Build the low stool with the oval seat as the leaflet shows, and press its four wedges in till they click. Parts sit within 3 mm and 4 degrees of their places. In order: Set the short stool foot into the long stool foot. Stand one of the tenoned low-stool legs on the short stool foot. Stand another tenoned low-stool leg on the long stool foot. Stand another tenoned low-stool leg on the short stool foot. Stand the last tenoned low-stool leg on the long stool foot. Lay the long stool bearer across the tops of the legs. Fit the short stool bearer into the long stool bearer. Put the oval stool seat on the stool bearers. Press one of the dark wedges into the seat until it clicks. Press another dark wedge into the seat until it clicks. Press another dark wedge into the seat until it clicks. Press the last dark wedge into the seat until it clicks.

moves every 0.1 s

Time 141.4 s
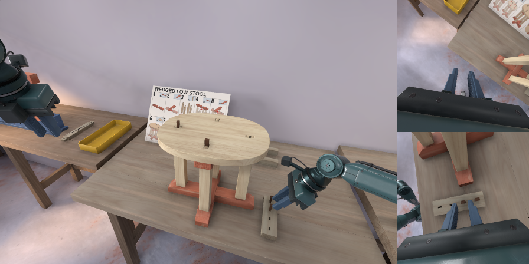C531 R560633355453587514531501595024e619567282 L408561349493594534599504511024e380529265

R492515503
R495509501500500499500
hold
hold
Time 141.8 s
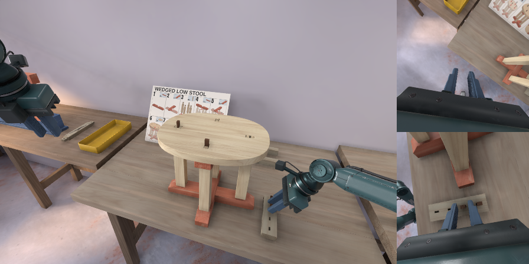C531 R558637355453587514530501595024e617570283 L408561349493594534599504511024e380529265

hold
hold
hold
R501500500
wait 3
R500500500500500500476
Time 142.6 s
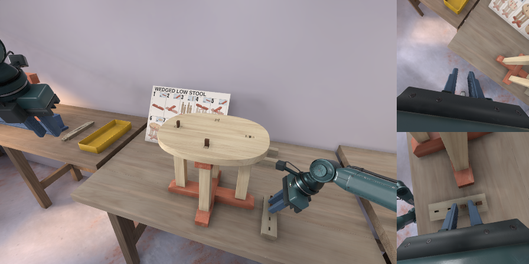C531 R558637355453587514530501595024e617569283 L408561349493594534599504511024e380529265

hold
hold
hold
hold
hold
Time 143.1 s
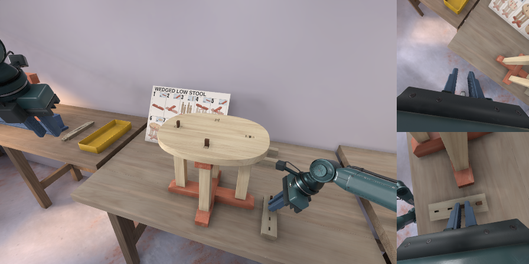C531 R558637355453587514530501595010e617569283 L408561349493594534599504511024e380529265

R500494500
R500484500
R500468501
R498451501
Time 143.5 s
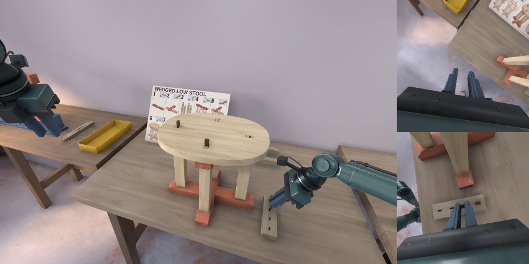C531 R558630355453587514531501595010e619567283 L408561349493594534599504511024e380529265

R498440501
R497437501
R497436502
R496435502
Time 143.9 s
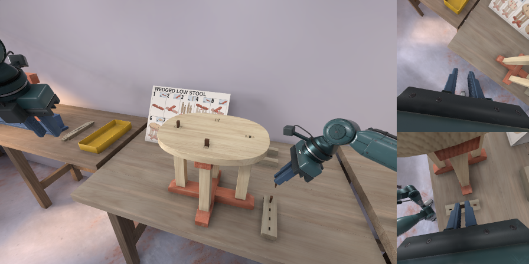C531 R557604356454587514531501595010e620560283 L408561349493594534599504511024e380529265

R496437502500499501500
R495437502e493489515
R492437504499499500500e488487522
R490436505499499500500e482489528
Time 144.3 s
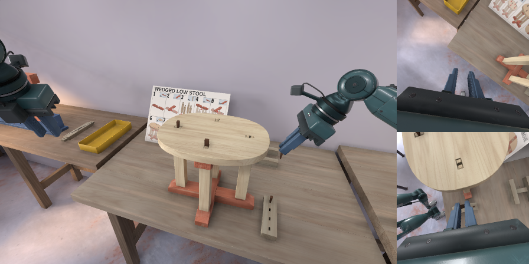C531 R555576358453587514530501595010e617555290 L408561349493594534599504511024e380529265

R482442509500498500500e475491533
R472452515500498500500e468489537
R462473519500498500500
R457500521500497500500
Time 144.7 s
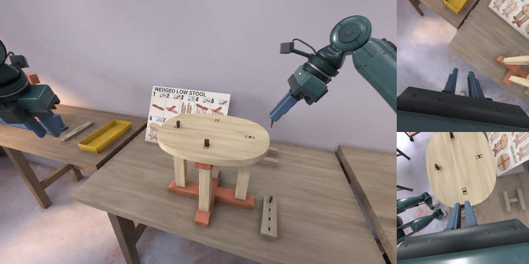C531 R544556363453588512527501596010e604551305 L408561349493594534599504511024e380529265

R466518517
R483524509
R496519502
R500510500
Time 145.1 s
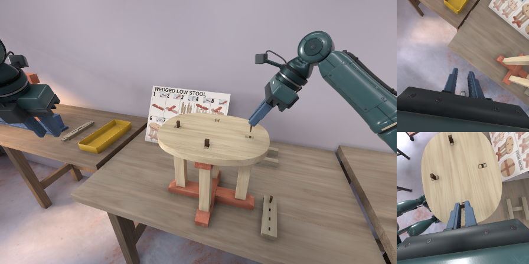C531 R535564368453587511525501597010e599554309 L408561349493594534599504511024e380529265

hold
hold
hold
R501507499500499499500
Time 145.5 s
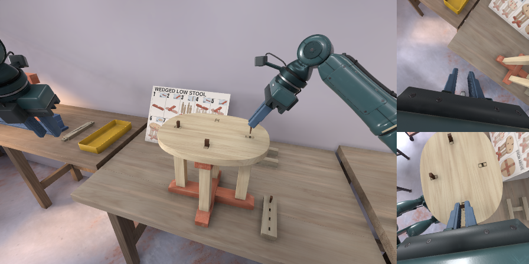C531 R535565368453587511525501597010e599554308 L408561349493594534599504511024e380529265

R501515499
R501519500500500499500
R500518500
R500515500
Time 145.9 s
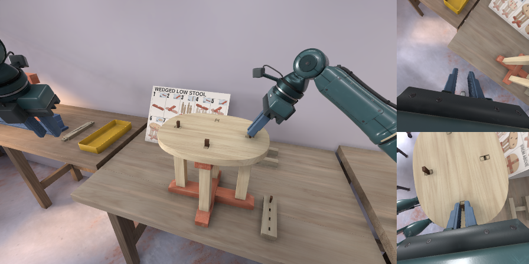C531 R535572367454588511525501597010e600557307 L408561349493594534599504511024e380529265

R500513500
R500513500
R500512500
R500505500
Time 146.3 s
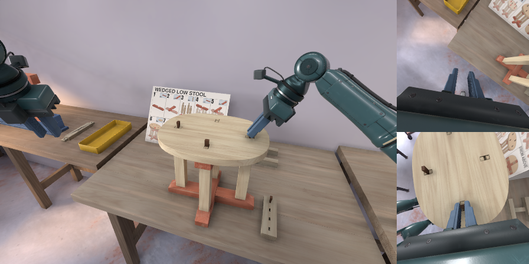C531 R535573368453587512525500597010e601558307 L408561349493594534599504511024e380529265

R500499500
R500498500
hold
hold
hold
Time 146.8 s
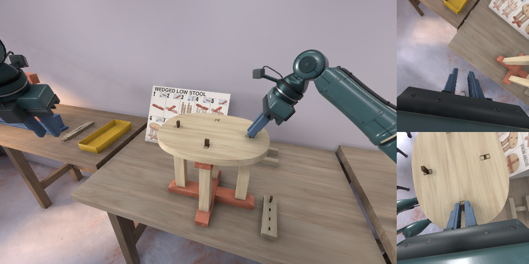C531 R535572367454588511525501597010e600557307 L408561349493594534599504511024e380529265

R500498500500500500514
hold
hold
hold
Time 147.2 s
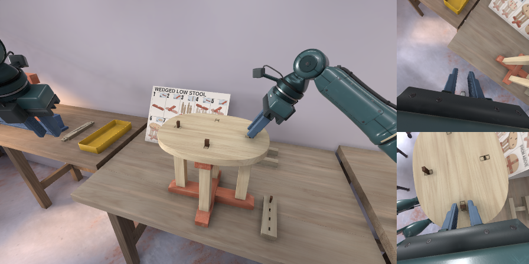C531 R535572367454588511525501597024e600557307 L408561349493594534599504511024e380529265

R501499499
R505491498
R512484497
R527484495
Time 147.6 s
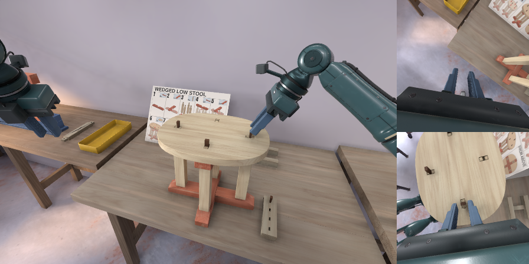C531 R538568367454588511525501597024e601556307 L408561349493594534599504511024e380529265

R541492493500501500500
R543515493500502501500e528500474
R535538495500502501500e528505470
R524552497e521511473
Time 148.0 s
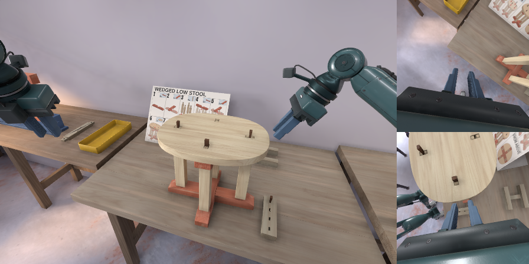C531 R554573364453587512527501596024e612556297 L408561349493594534599504511024e380529265

R516558498500501500500
R509557499500502500500
R506555499
R504542499
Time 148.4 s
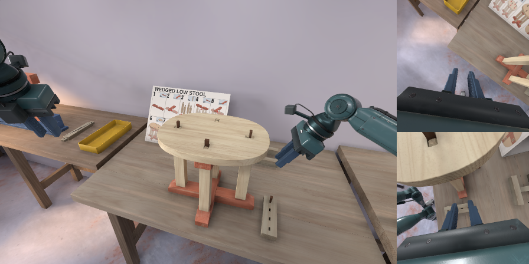C531 R559598363453587513528501596024e616561289 L408561349493594534599504511024e380529265

R503527500
R501513500
hold
hold
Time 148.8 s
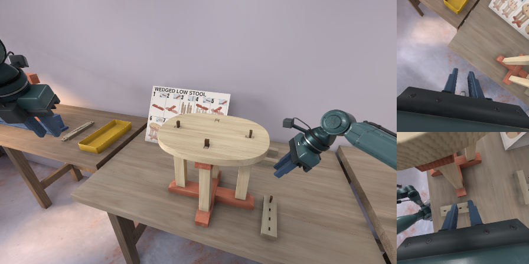C531 R559605363453587513529501596024e617563288 L408561349493594534599504511024e380529265

hold
R500502500 L500502500
R500509500e501507500 L500509500e500509500
R500518500e501516500 L500518500e500518500
R500523500e501522499 L500524500e500524500
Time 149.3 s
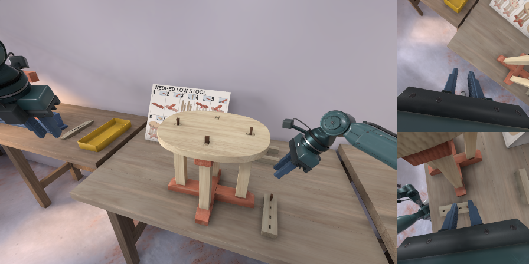C531 R559606363453587513529501596024e617563288 L408562349493594534599504511024e380529265

R500524500e500523499 L500524500e500523500
R500522500e500522499 L500522500e500522500
R500518500e500520500 L500517500e501519501
R500509501e500512500 L500509500e501511501
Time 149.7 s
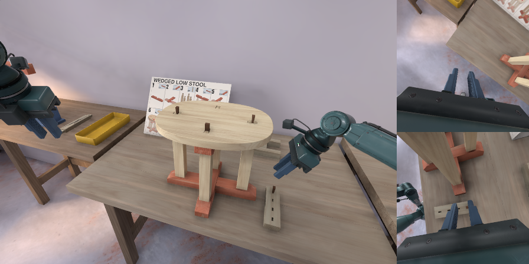C531 R559606363453587513529501596024e617563288 L408562349493594534599504511024e380530265

hold
R500499500
L500501500
hold
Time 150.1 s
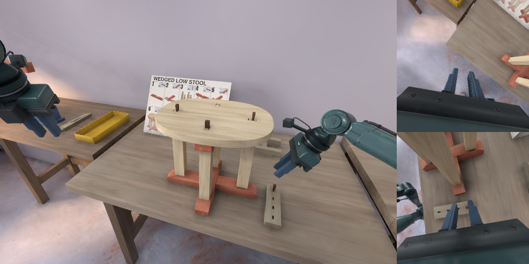C531 R559605363453587513529501596024e617563288 L408561349493594534599504511024e380529265

hold
R503506499500501500500
R507514499
R511523500500501500500
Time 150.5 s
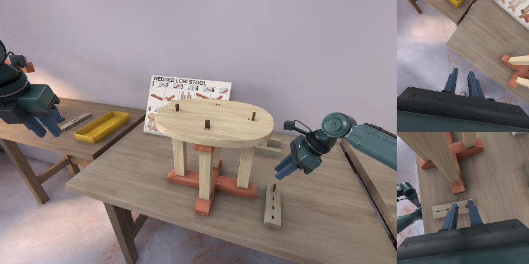C531 R561608363453587513529501596024e617563287 L408561349493594534599504511024e380529265

R513530500500502500500
R506529500
R498524502
R493518503
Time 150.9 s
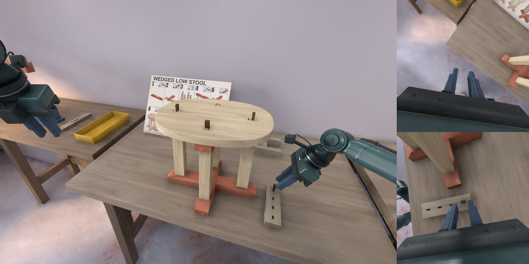C531 R563620363453587514531501595024e617566286 L408561349493594534599504511024e380529265

R493515502
R495509501
hold
hold
R500500500500500500476
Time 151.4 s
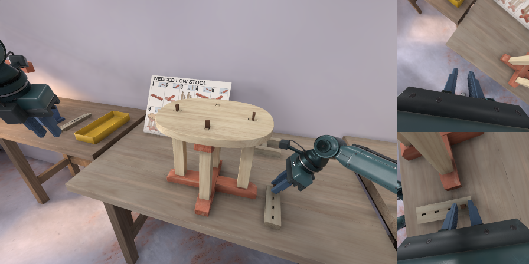C531 R561624364453587514531501595024e616568287 L408561349493594534599504511024e380529265

hold
hold
hold
hold
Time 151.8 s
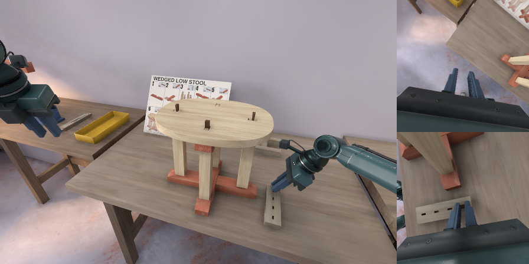C531 R561624364453587514531501595010e616568287 L408561349493594534599504511024e380529265

hold
R500499500
R500490500
R500478500
R499461501500502500500
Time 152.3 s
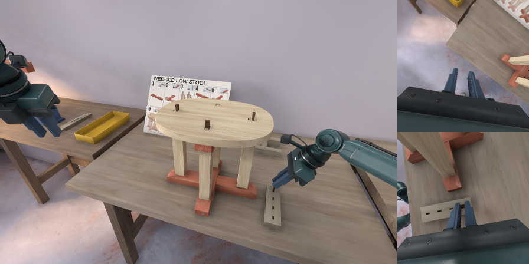C531 R561617364453587514531501595010e616567287 L408561349493594534599504511024e380529265

R498447502500505500500
R498437504500507500500
R497436504500508500500
R496436504500508500500
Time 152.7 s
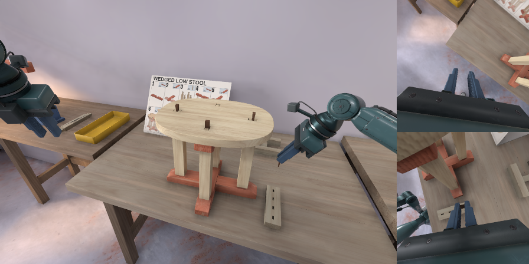C531 R560591366456587520542501591010e617560288 L408561349493594534599504511024e380529265

R496435505500508501500e495485512
R496435505500509501500e492482516
R497435505500510500500
R495436506500511500500
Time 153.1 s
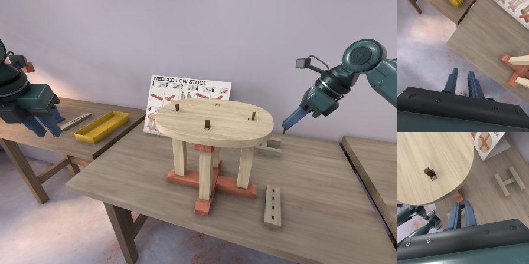C531 R559562368459587526554500584010e613553295 L408561349493594534599504511024e380529265

R493436508500512501500
R491437510501514501500
R488436512501516500500
R483440516501520500500e470460522
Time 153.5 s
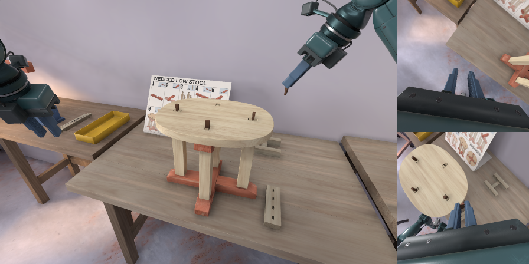C531 R554535373465587535571500570010e603542306 L408561349493594534599504511024e380529265

R477445521501525501500e467455518
R469457528501532502500e459462518
R460474535502537502500e451469519
R453495536502540501500
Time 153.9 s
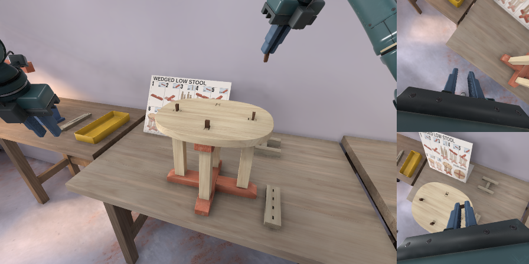C531 R540519385485586549596501528010e585525315 L408561349493594534599504511024e380529265

R451513532501538501500
R454532524500532500500
R459545515499524499500
R466553508498517499500
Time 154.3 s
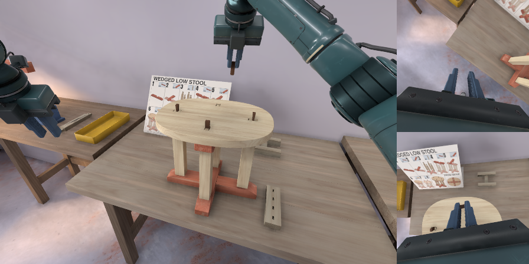C531 R521533393508586551599500485010e564525320 L408562349493594534599504511024e380529265

R472555504498513499500
R481546502498509499500
R490533501499504500500
R497518500
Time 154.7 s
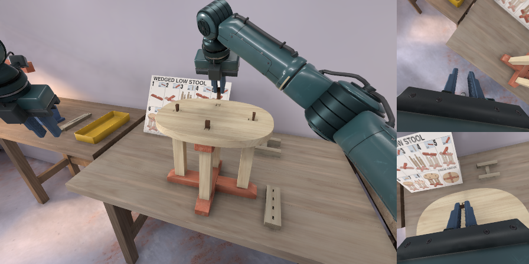C531 R514550394514587548597499474010e558534323 L408561349493594534599504511024e380529265

R501507500
hold
hold
R499507500499500500500
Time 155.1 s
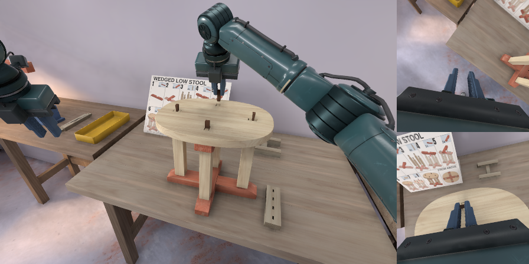C531 R514551394513587548597499474010e559535323 L408561349493594534599504511024e380529265

R499514500498500501500e503504500
R499518500
R500517500
R500516500
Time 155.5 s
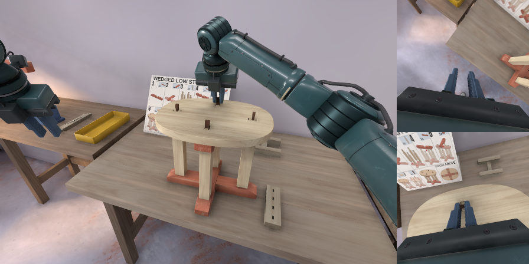C531 R514558394513587547597500474010e560538323 L408561349493594534599504511024e380529265

R500514500
R500513500
R500511500
R500505501
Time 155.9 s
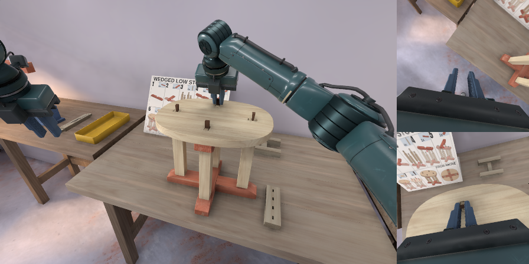C531 R514558394513587548597500474010e561539324 L408561349493594534599504511024e380529265

R500499501
R500498500
hold
hold
R500498500500500500540
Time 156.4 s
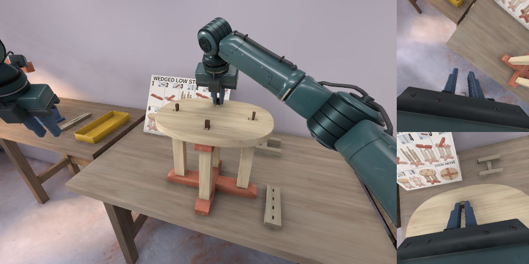C531 R514558394513588546597499474010e560538323 L408561349493594534599504511024e380529265

R500498500500500500540
R500498500500500500540
R500500500500500500540
R500500500500500500533
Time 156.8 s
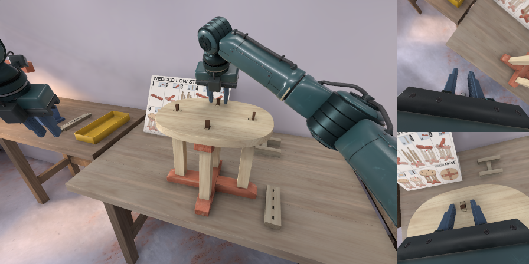C531 R514558394513588546597500474039e560538323 L408561349493594534599504511024e380529265

hold
hold
hold
R499498498
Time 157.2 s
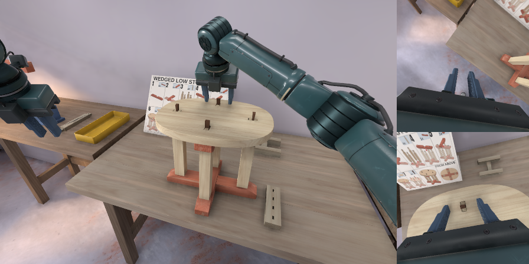C531 R514558394513588546597500474063e560538323 L408561349493594534599504511024e380529265

R498488494
R502478487502497500500
R515471479507489500500
R529468473512482501500
